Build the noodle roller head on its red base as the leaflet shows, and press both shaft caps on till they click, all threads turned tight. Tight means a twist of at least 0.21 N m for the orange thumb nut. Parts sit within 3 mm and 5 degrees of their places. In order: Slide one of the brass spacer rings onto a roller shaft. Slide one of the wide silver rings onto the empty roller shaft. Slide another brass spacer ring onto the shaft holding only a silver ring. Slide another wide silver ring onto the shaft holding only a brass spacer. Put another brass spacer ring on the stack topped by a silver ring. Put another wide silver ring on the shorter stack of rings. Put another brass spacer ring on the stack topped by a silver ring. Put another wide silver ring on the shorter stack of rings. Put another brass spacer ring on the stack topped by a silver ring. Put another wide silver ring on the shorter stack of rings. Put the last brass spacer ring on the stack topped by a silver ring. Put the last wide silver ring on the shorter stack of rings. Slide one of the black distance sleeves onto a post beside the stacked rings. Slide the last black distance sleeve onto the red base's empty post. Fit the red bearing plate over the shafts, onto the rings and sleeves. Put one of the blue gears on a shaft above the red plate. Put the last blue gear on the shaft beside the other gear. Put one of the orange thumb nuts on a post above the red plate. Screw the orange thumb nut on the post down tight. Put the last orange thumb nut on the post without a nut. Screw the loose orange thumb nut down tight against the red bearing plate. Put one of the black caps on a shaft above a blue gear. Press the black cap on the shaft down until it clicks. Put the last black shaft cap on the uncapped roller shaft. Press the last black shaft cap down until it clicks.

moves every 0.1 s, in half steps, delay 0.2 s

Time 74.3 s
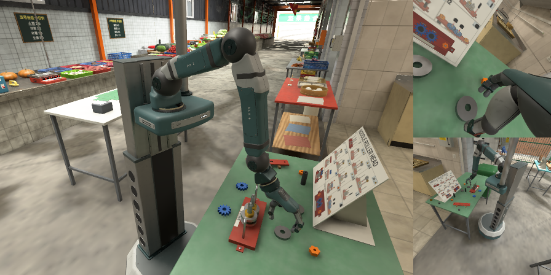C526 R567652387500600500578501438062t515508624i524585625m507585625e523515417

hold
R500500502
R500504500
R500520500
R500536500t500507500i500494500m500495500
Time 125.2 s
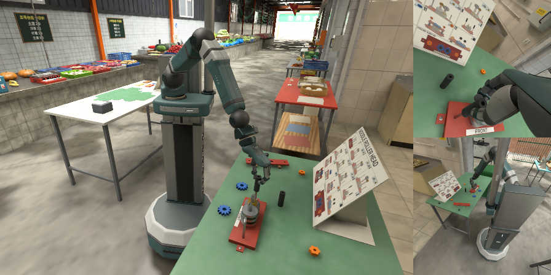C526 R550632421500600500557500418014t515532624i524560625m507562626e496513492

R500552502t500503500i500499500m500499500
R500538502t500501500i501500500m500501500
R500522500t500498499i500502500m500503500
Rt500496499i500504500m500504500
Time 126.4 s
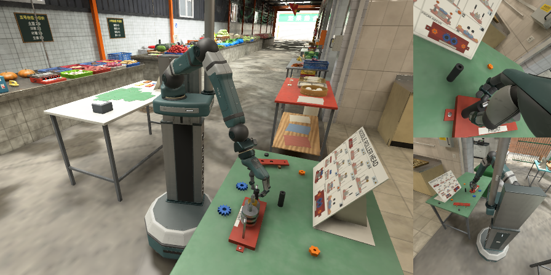C526 R552643423500600500559500419031t515524624i524570625m507570626e499522489

R580494532500486500500
R585498515500488500500
R577498487500492500500
R560498472500496500500
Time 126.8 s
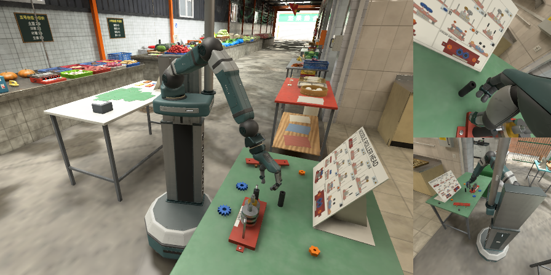C526 R567641428500600500566500425031t515524624i524570625m507570626e506524492

R540500470
R522500479
hold
hold
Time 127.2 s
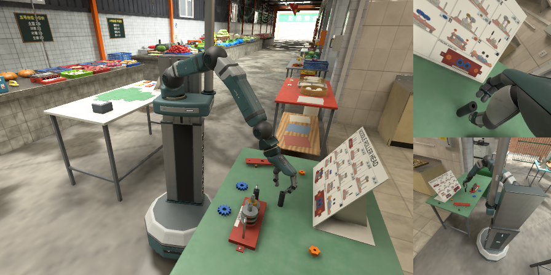C526 R576641423499600501567501426031t515524624i524570625m507570626e509531491

hold
hold
R500510500
R500522500
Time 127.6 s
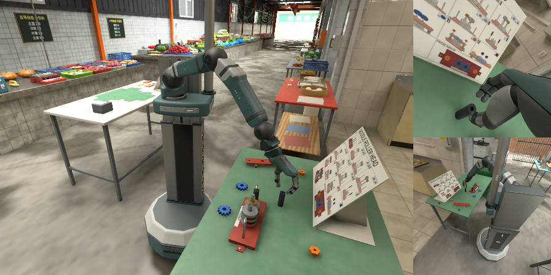C526 R576641423500600500567500426031t515524624i524570625m507570626e509531491

R500532500
R500536500t501505500i500495500m499494500
R500530500i500491500
R498522500t500505500i500496500m500494499
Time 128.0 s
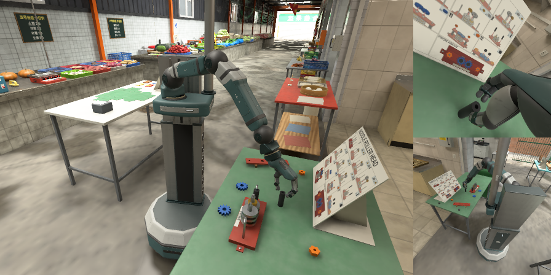C526 R576647423500600500567500426029t515525624i524569625m507569626e510536490

R498510500t500504500i500496500m500495500
Rt500504500i500497500
R500500500t500501500i500499500m500501500
Rt501507498i499498499m500497498
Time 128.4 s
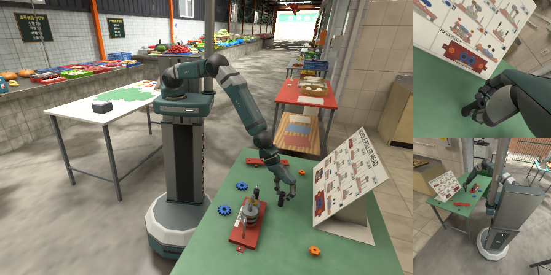C526 R576650423500600500567500426017t515530624i524563625m506562626e510538489

R500498500t501513496i499495498m500494497
R495480495500502500500t501512496
R488460488500504500500t501511497i499494499m500493498
R467450468500508500500
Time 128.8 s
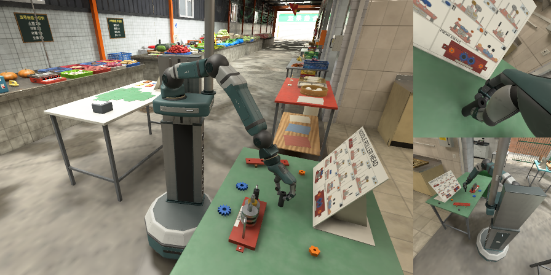C526 R576650422500600500567500426014t516533624i523562625m506562625e510538489

R444448448500512500500t500511496i499493498
R431448431500516500500t500511497i499494498
R427448428500516500500
R425448428500516500500t501510498i499496499
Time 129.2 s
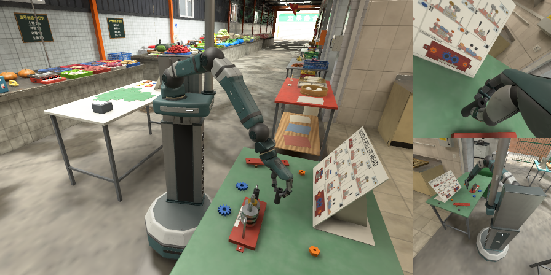C526 R566638412500600500561500420013t515532624i524561625m507561625e504530487

R426448426500516500500t501510497m499495498
R424448426500516500500t501509497
R424448426500516502500t501508498i500496499
R424450426500514502500t501507498m500496498
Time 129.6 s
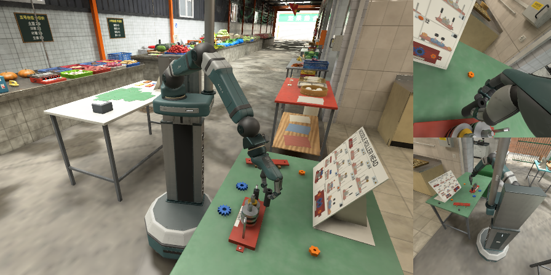C526 R550627397500600500550500414014t515532624i523561625m506561625e495526483

R427454430500514500500
R437468440500512500500i499497499
R451488453500510500500
R470512473500506500500
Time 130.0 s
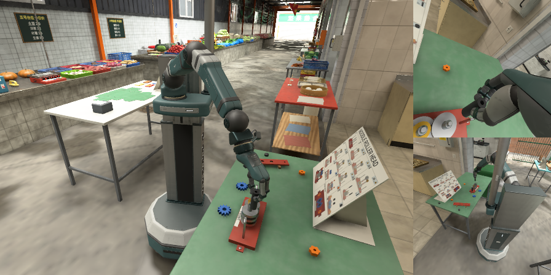C526 R536618383500600500541500409014t515532624i524561625m506561625e488526479

R486526487
R493522495
R496508497t500508498i499496499
hold
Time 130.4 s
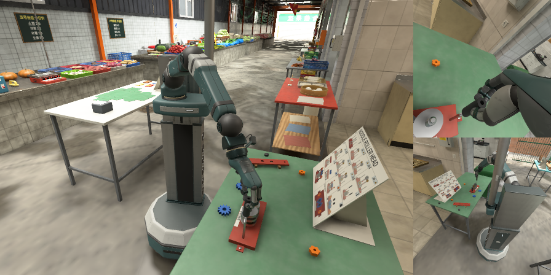C526 R532622379500600501539501408014t515532624i524561625m506561625e486530477

hold
R500508500
R502516500
R502520500
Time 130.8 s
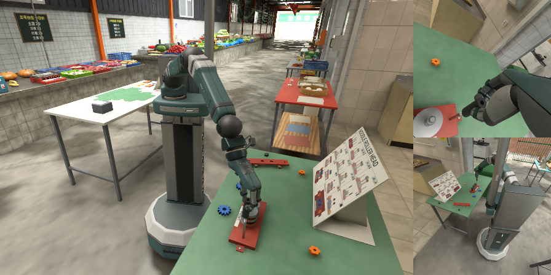C526 R532622379500600500539500408014t515532624i523561625m506561625e486530477

R502516500
R500508502
hold
hold
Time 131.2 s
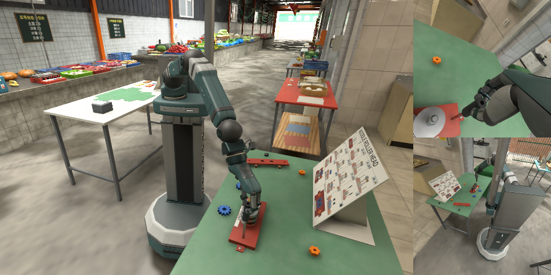C526 R532625379500600500539500408014t515532624i523561625m506561625e487532476

hold
R500516500
R500534500
R500554500
R500570500
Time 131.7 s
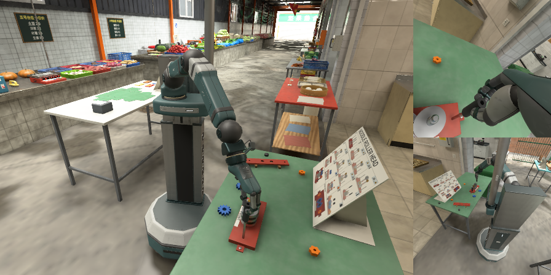C526 R532628379500600501539501408014t515532624i523561625m506561625e487534475

R498578502
R500564500t500506499i500497499m500498500
R502544502t501502499i500499500m500499500
R502530500t501499500i500502500m500501500
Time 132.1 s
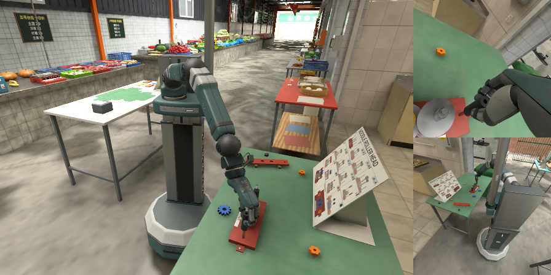C526 R532641379500600501539501408014t514532624i523561625m506560624e488543473

Rt501497500i500504500m500503500
Rt501496500i500506500m500506500
R500500500t501495500i500506500m500507500
Rm500504500
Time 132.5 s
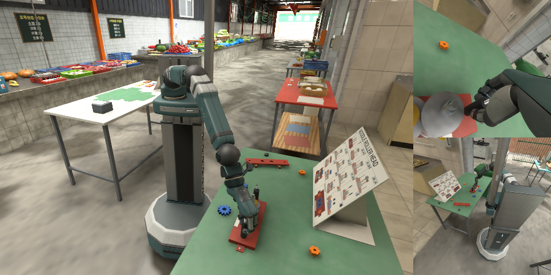C526 R532647379500600501539501408019t515529624i524563625m506563625e488546473

Rt500498500
hold
R500488500
R500470500
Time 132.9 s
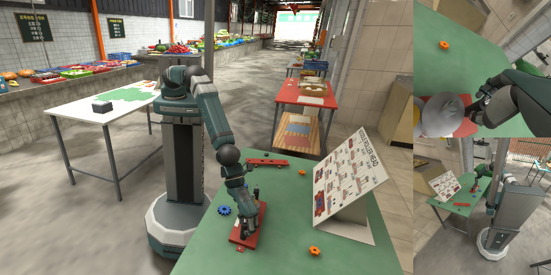C526 R532647379500600500539500408028t515525624i524568625m506568625e488546472

R498444502
R493416505
R480406513500502500500t500489500i500511500m500512500
R459420527500504500500t500484500i500516500m500516500
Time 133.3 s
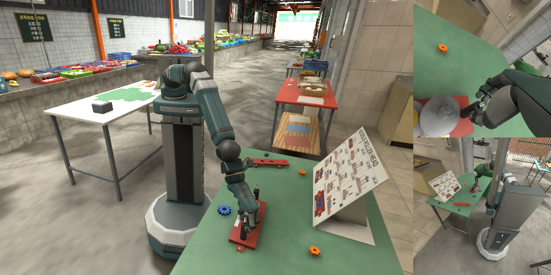C526 R532638379500600500539500408028t515525624i524568625m506568625e487538474

R436448542502508500500
R415478554502510500500
R406502561502510500500
R402512562502512500500
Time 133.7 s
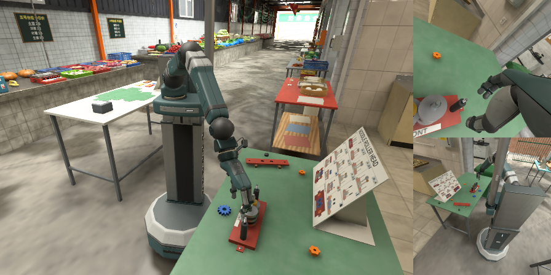C526 R522624386500600500535500406057t515511624i524583625m506583625e481519480

R400514562502512500500
R400516562502514500500
R402516562502514500500
R400516562502514500500
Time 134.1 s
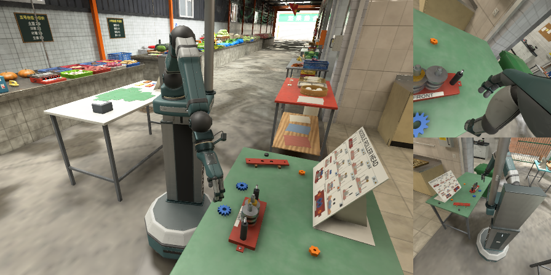C526 R501626400500600500527500404060t515509624i524584625m506584625e473508485

R400514562500516500500
R400514562502518500500
R400514560502518500500
R400514560502518502500
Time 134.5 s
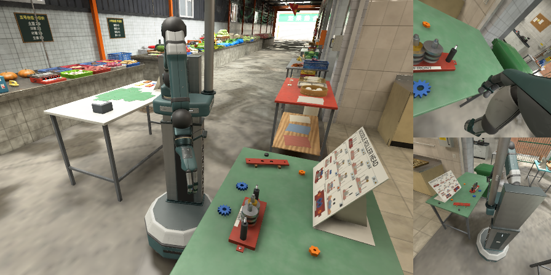C526 R481629413501600500515500401060t515509624i524584625m506584625e464502489

R398514561500520502500
R398514563500522500500
R400516562502524500500
R398514561502524500500
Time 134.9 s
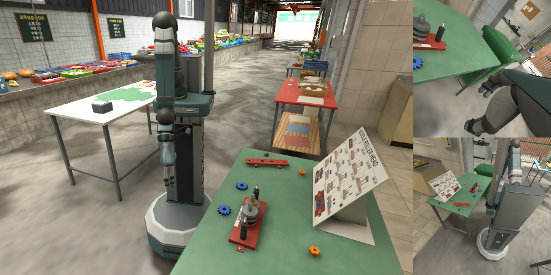C526 R461632426500600500501500400060t515509624i524584625m506584625e455499492

R398514561502526502500
R398514563500526502500
R398514563500528502500
R396514563502530500500
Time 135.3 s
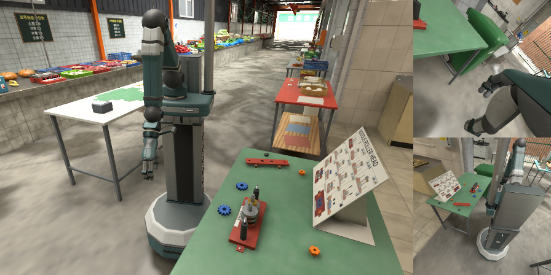C526 R441635440501600500482500402060t515509624i524584625m506584625e445498494

R396514563502530500500
R398516563502530502500
R398516563500532502500
R395514565500534500500
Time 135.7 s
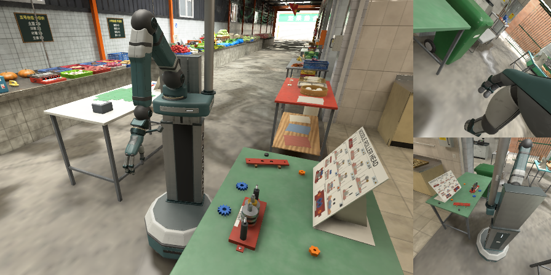C526 R420638453501600500462500408060t515509624i524584625m506584625e432499497

R395514565502534500500
R395514565502532502500
R395514565500532502500
R395514567500532502500
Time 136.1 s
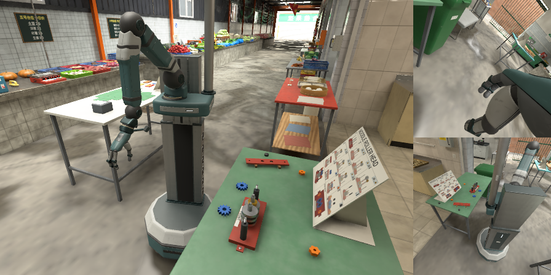C526 R400641466501600500441501419060t515509624i524584625m506584625e419501502

R395514567502532500500
R397514567502530500500
R399514566500530502500
R402514564500528502500
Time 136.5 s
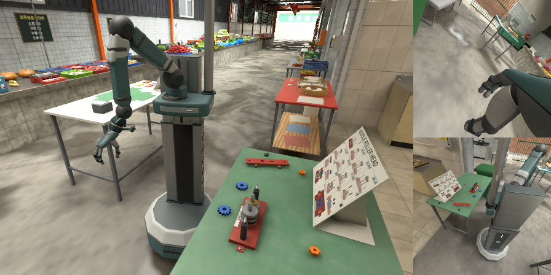C526 R379644479501600500424501435060t515509624i524584625m506584625e407504510

R415512556502522502500
R438508542502516500500
R461504526500510500500
R481502513
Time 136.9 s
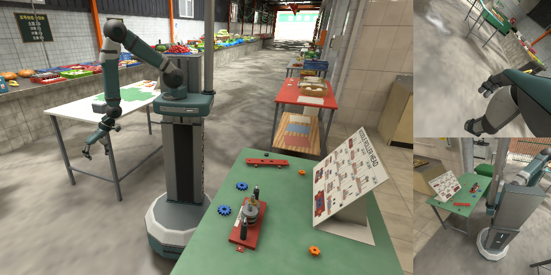C526 R362646491501600500413501450060t515509624i524584625m506584625e398507517

hold
hold
hold
hold
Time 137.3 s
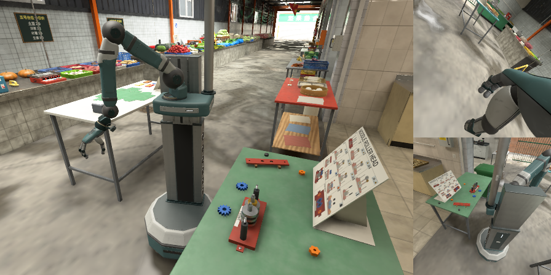C526 R358647493501600500412501453060t515509624i524584625m506584625e397508518

hold
B497500496
B492500490
B485500481
B478501472
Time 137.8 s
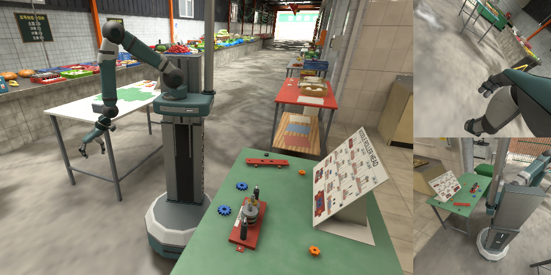C526 R357647496501600500411501454060t515509624i524584625m506584625e397508521

R500498502500500500500 B472501464
B467501458
R500500502 B461502451
R500500502 B456502443
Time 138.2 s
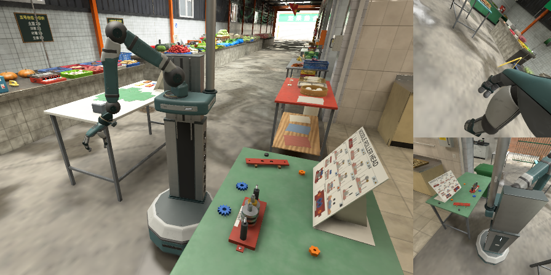C526 R353647517501600500407501463060t515509624i524584625m506584625e395508538

B451503438
B446503433
B442504428
R502498502 B440504424
